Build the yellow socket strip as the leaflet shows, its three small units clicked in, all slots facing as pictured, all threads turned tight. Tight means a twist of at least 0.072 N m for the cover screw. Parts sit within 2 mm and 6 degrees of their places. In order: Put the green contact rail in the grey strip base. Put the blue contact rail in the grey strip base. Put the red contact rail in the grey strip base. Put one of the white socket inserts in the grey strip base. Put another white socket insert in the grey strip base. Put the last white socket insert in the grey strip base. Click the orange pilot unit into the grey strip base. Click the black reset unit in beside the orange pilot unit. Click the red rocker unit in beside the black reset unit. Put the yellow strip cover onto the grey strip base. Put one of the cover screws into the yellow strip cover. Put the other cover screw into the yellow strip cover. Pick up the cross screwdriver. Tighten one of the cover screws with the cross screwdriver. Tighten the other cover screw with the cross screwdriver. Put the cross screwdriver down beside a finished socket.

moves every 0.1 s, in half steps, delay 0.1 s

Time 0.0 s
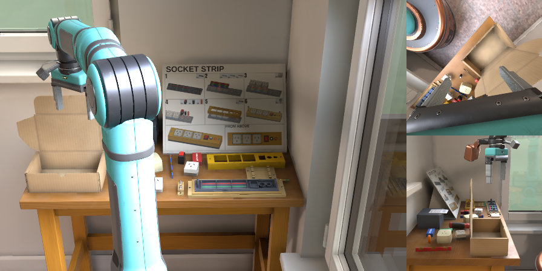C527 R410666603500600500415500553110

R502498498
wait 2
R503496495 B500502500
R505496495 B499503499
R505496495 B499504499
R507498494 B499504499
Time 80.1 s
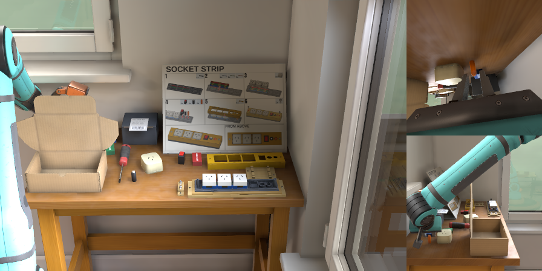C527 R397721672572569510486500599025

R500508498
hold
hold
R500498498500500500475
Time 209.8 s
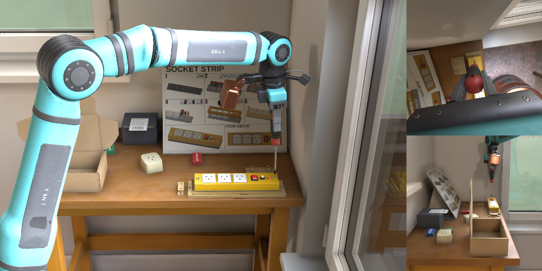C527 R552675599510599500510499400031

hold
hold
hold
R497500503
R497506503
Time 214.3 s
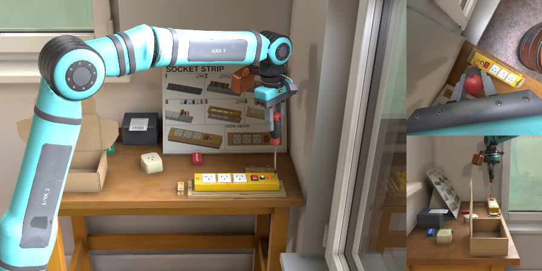C527 R552675599509600498433505426031

R498500500490374500500
R498504500494404499500
R498510500496440499500
R498514498498476498500
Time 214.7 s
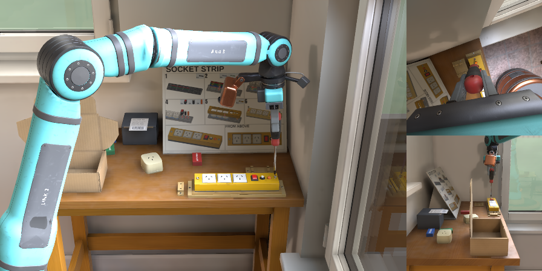C527 R552676599510599500502500400031

R498512498502532500500
R496508499506586501500
R496504501510626500500
R496504501510646500500
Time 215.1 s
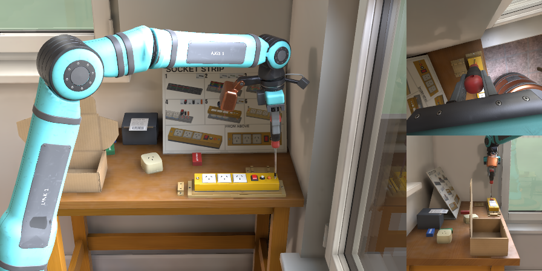C527 R552677599511599499486500401031

R496504501513654501500
R498504500513656501500
R498504500515658501500
R498504500513658501500
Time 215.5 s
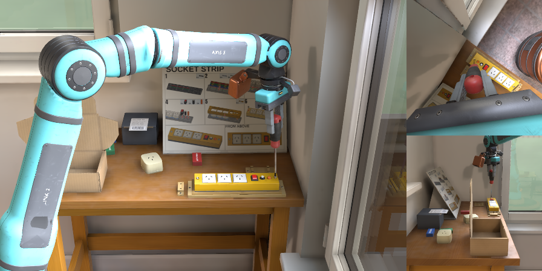C527 R552677599509599496426504433031

R496498501510614500500
R496486501504542499500
R496482501500466500500
R496480501496412499500
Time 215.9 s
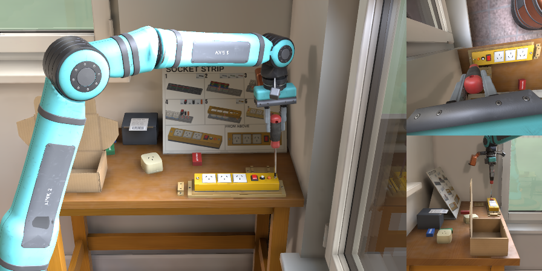C527 R552677599506600495401506490031

R498484498494382499500
R498492498492368500500
R498496498490362500500
R498498500490360500500
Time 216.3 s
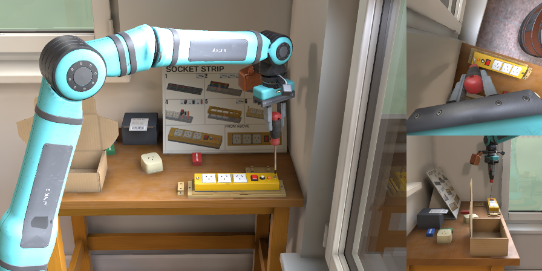C527 R552675599509600497418505443031

R498496500490360500500
R498496500490360500500
R498496500492386500500
R498496500494424499500
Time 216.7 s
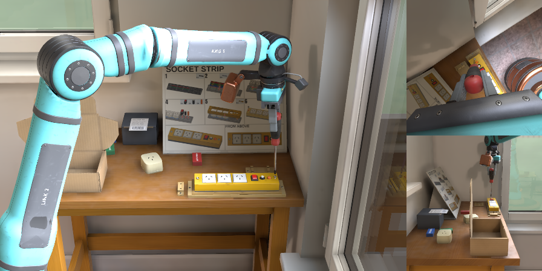C527 R552675599510599499478501403031

hold
hold
hold
hold
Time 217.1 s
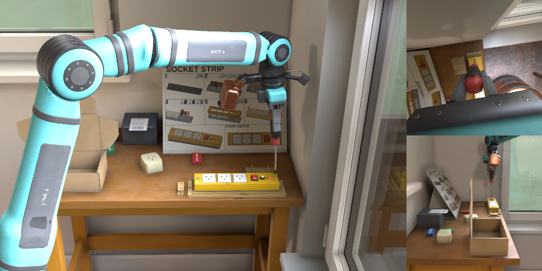C527 R552675599510599500510499401031

hold
R498500498
R498506498
R498512498
R498514498502506500500
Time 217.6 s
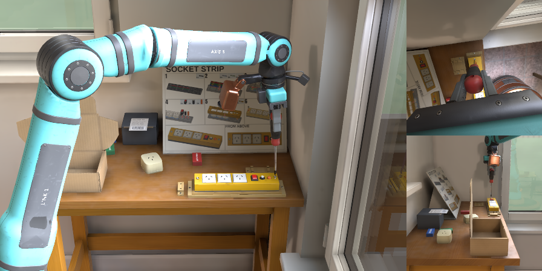C527 R552675599510599500511499401031

R496512499504544499500
R496506499506588501500
R496504499510626500500
R496504501511646502500
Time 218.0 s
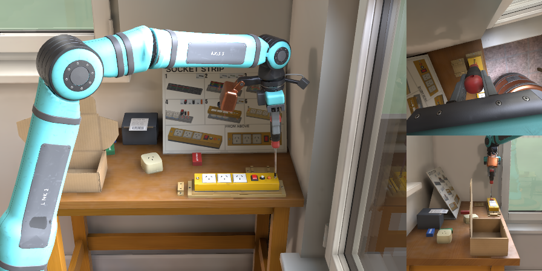C527 R552677599511599499494500400031

R496504501513654501500
R496504501513656501500
R496504501513658501500
R496504501513658501500
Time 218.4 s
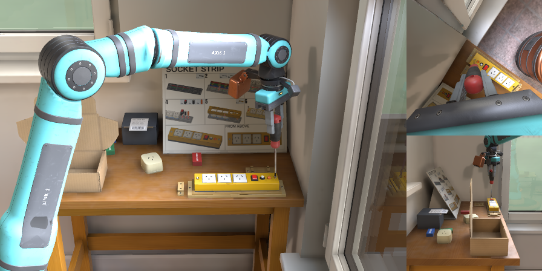C527 R552677599510599496426505432031

R498498500
R498486500504542501500
R496482501500464500500
R496480501496406499500
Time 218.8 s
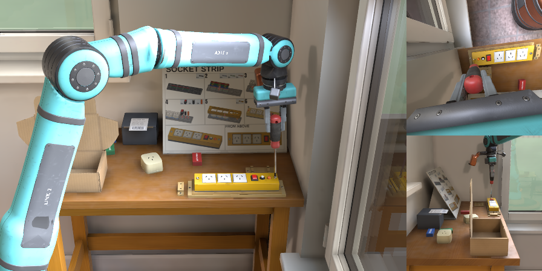C527 R552677599506600496401506490031

R496484499494372499500
R498492498490358500500
R498496500490352500500
R498496500489350498500
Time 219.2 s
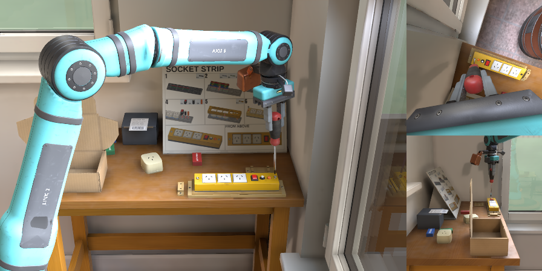C527 R552675599509600497427505432031

R498496500489352498500
R498500498490374500500
R498506500492404500500
R498512500494442499500
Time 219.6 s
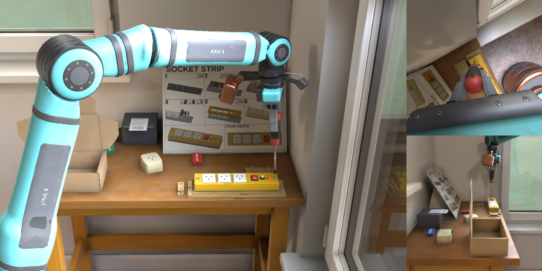C527 R552675599510599500485501401031

R498514500498476498500
R498512498502532500500
R496506499506584501500
R496504499508626500500
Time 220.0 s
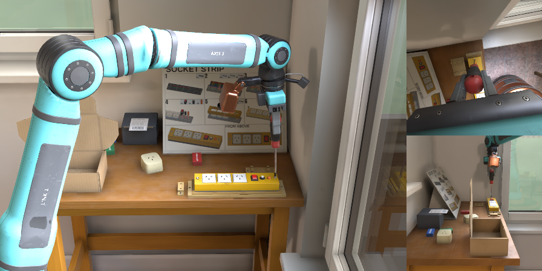C527 R552677599511599500506499400031

R496504501511646502500
R496504501513654501500
R498504500513658501500
R498504500513658501500
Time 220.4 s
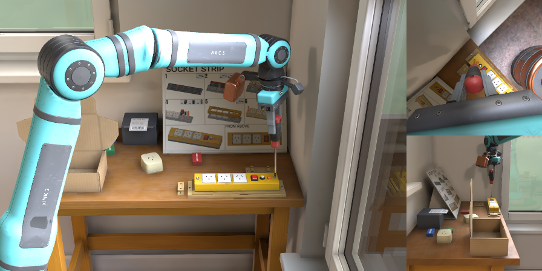C527 R552677599510599497442503419031

R498504500513658501500
R496498501510612500500
R496486501504542499500
R496482501500484500500
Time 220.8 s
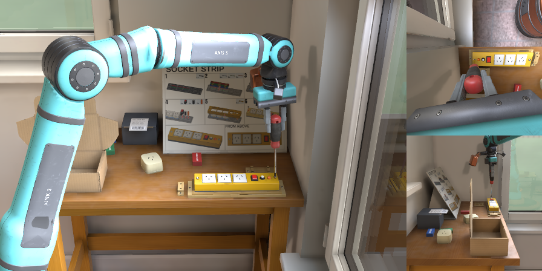C527 R552677599507600496401506484031

R496482501498454500500
R498486498498448500500
R498492498498448498500
R498494498498448498500
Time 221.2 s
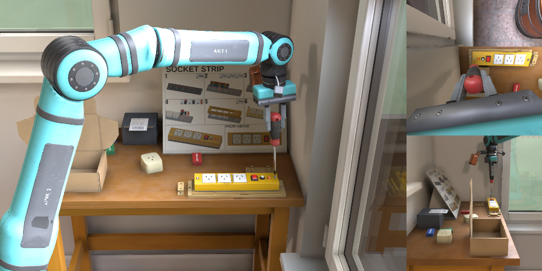C527 R552675599507600496404506472031

R498496498496448499500
R498496500496442501500
R498496500494416499500
R498496500492388500500
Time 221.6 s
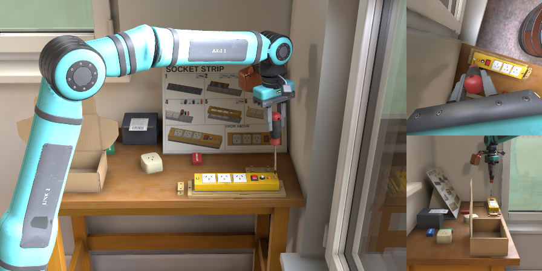C527 R552675599509600497415506447031

R498496498490366500500
R498496500490356500500
R498500500490370500500
R498504500492394500500
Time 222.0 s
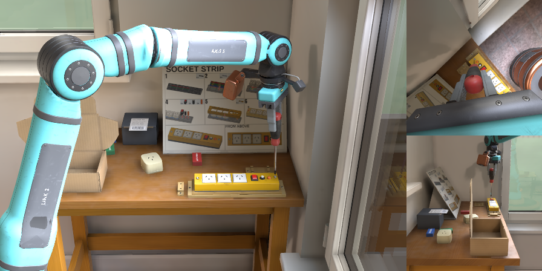C527 R552675599510599499471502404031

R498510500494430499500
R498514500
R498512498502516500500
R496508499506570499500
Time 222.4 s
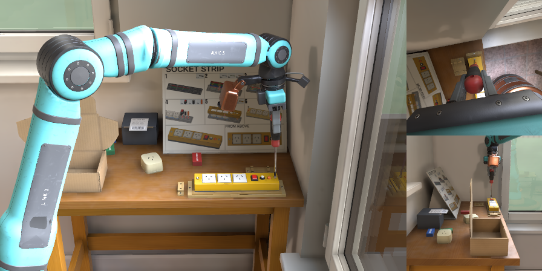C527 R552677599510599500508499400031

R496504499508616500500
R496504501510642500500
R496504501511652502500
R496504501513656501500
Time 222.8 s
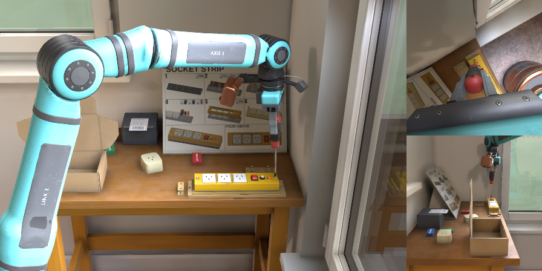C527 R552677599511599498464502407031

R496504501513658501500
R498504500513658501500
R496500501510632500500
R498490500506564501500
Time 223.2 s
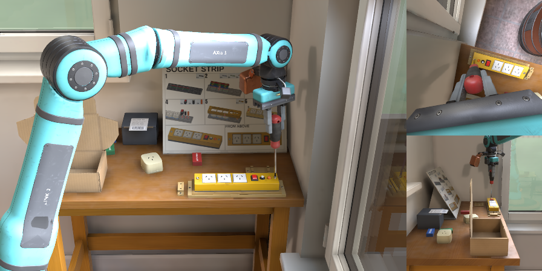C527 R552677599508600495404506471031

R496482501502490500500
R496480499498426500500
R496482499494390499500
R498490498492372500500
